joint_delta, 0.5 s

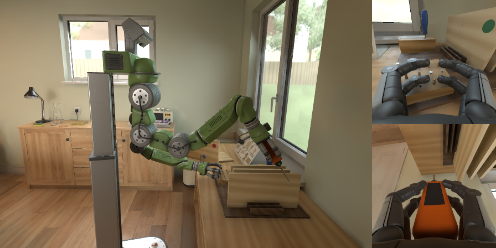R joints 25 -3 67 70 46 -123 -51, 582 -420 1056, 54 -19 -82, 34 94 0, 28, tips 18 -21 144, 18 23 145, -18 27 146, -18 -24 145. L joints -18 -5 -9 88 135 -18 -39, 551 -5 804, 87 -48 -10, -49 -87 0, 15, tips 18 16 130, 18 -15 131, -18 -15 130, -18 15 130. Torso joints 703. Base. Camera 13 -1145 1362, 25 95 -20, 97 -26 1

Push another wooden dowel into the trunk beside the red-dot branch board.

R500499501500501499501485t499535481i504451468m504448469r504549469 L499472530540358528633501t500499500i500500500m500500500r500500500 B500500500
